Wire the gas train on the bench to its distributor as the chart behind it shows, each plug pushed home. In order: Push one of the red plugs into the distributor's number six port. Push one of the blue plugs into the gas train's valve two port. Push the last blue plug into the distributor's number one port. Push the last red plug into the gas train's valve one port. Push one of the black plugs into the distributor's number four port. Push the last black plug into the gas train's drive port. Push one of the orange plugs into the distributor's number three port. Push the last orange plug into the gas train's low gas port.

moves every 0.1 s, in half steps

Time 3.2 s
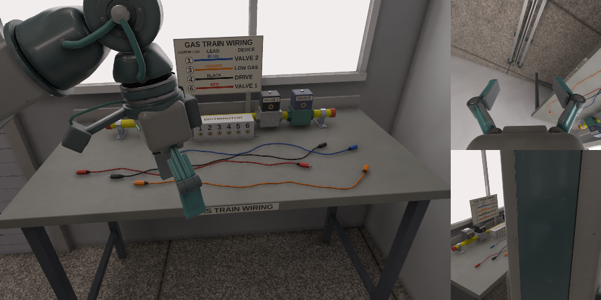C531 R485565330515599496454511588096e454519328

hold
B500497501
B500488502
B500476504
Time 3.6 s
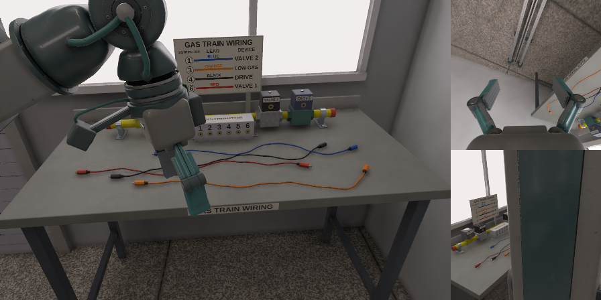C531 R488565330515599496454511588096e456519328

B500465506
B499455508
B499447509
B499441510
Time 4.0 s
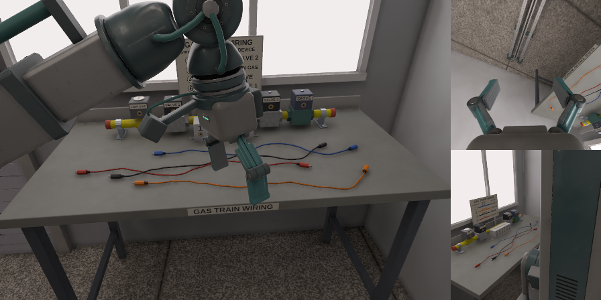C531 R508565336515599496452511587096e474519333

B498437510
B497436511
B497437511
B497440510
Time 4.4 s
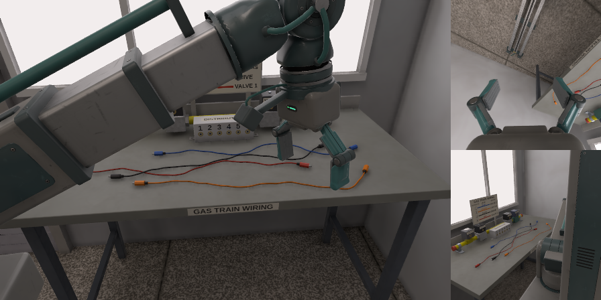C531 R535566343515599497449511585096e501519339

B496445509
B497452509
B497461507
B497472505
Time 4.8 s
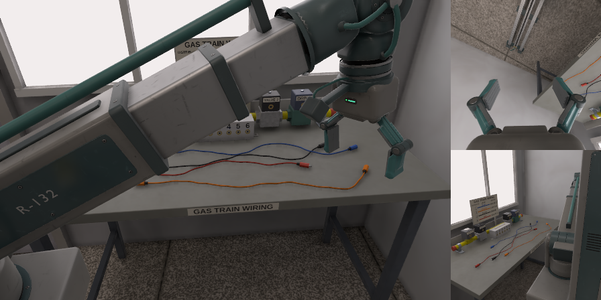C531 R554566348515599497447511584096e522519343

B499483503
hold
hold
hold
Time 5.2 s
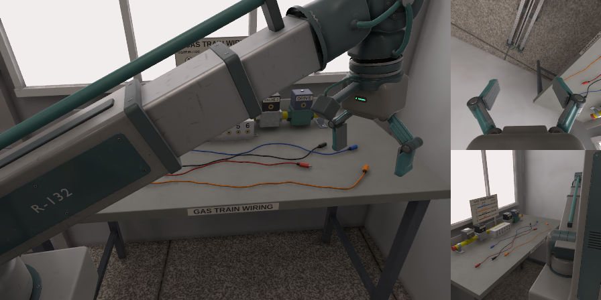C531 R556565348515599497447511584096e526519344

hold
hold
hold
R499500502500498500460
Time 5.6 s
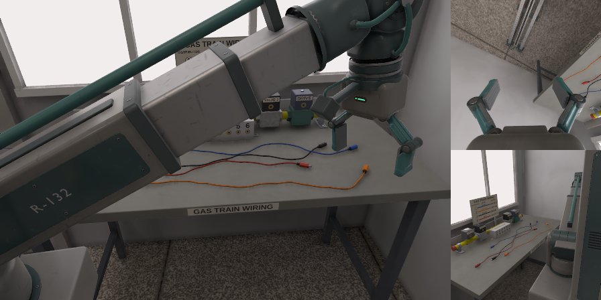C531 R556565348515599497447511584096e526519344

R500508515499492502460
R498516532497482505460
R497524552496470507460
R495530567496462507460
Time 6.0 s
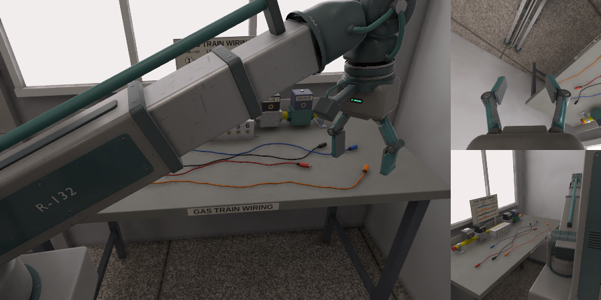C531 R556569355512599497436510576066e527521348

R495534576494458510460
R494536578494456510473
R496536578494456508500
R494536578494456508500
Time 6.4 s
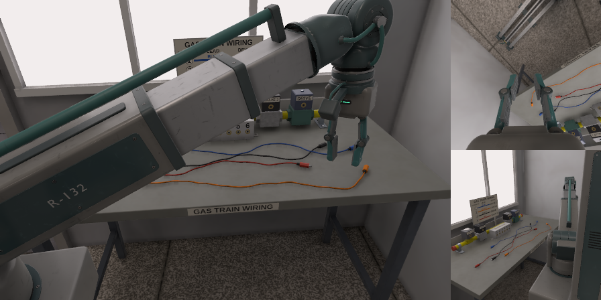C531 R555575369508600495417509555032e529526361

R494536578492456508500
R496534578491456506500
R496536578491456506500
R496536578491456506500
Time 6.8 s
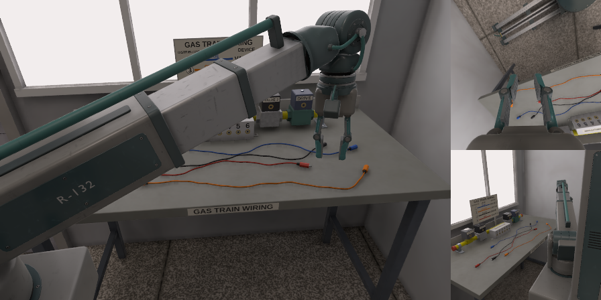C531 R554582383505599491405508530032e530531375

R496536578491456504500
R496536578489456505500
R494534578488456503500
R496536578490456503500
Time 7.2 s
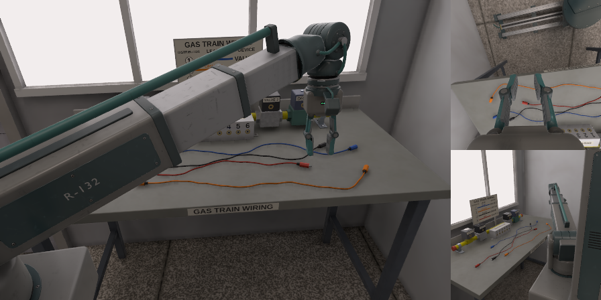C531 R553588397506599485400506501032e530537390

R496536578490456501500
R496536578490456501500
R496536580488456501500
R496536580490456501500
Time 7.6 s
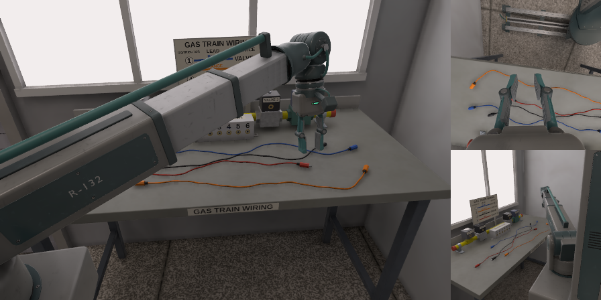C531 R552595412510598480404504473032e528543405

R496536580489456499500
R496536578489456497500
R496536580489456497500
R498536579491456496500
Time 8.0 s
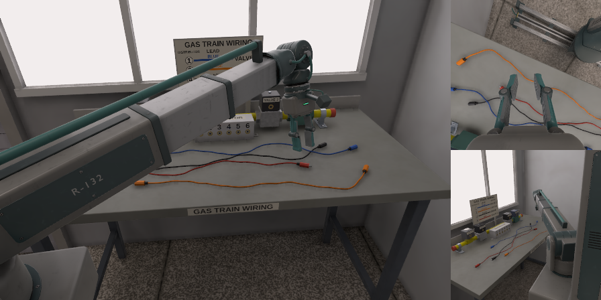C531 R552602426517596477415503448032e524550420

R498536579491456496500
R497538577490456494500
R500540579492456492500
R502540578492456492500
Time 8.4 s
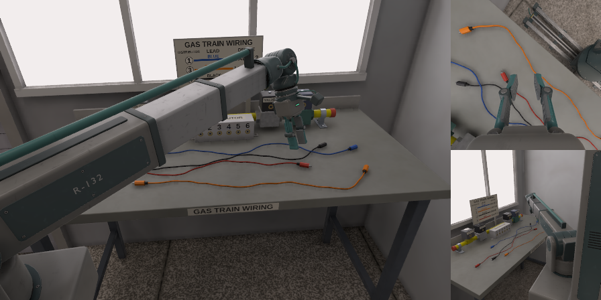C531 R551609441527594478433502426032e520556433

R504542578492456492500
R507544575492456492500
R514550569494456491500
R522554558494460491500
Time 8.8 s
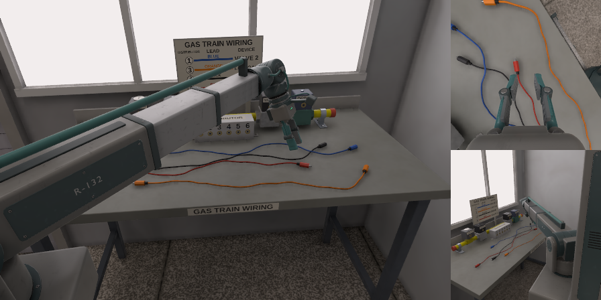C531 R553617454538591482456500410032e516565444

R528550536497470495500
R531542515499484496500
R527528499
R517516495500498500500
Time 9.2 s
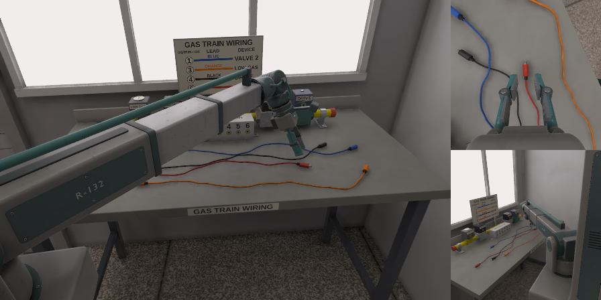C531 R558624457541590485465500406032e519573446

R510508497
hold
hold
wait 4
R505512497
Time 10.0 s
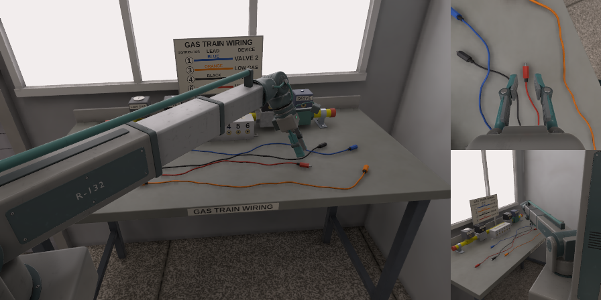C531 R559625456541590485465500406032e520573446

R513526495
R515538494
R512540497
R506536498
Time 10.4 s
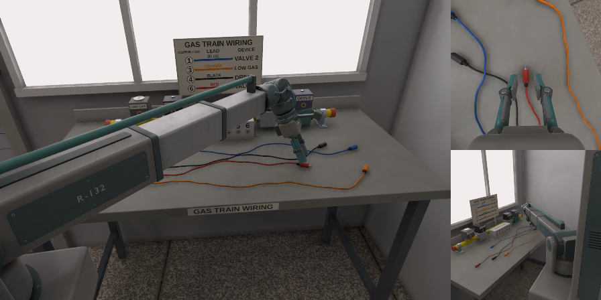C531 R561630456541590485465500406032e522578445

R502530499
R502522499
R500516500
R500510500
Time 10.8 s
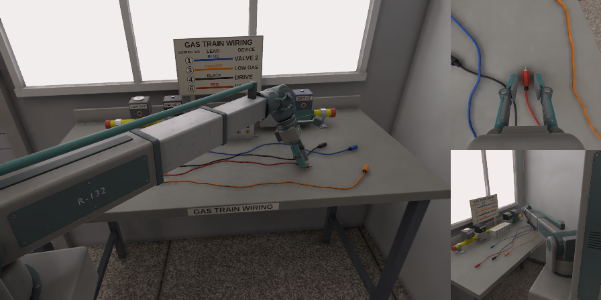C531 R562635456541590485465500406032e522582445

hold
hold
R500500500500500500468
hold
hold
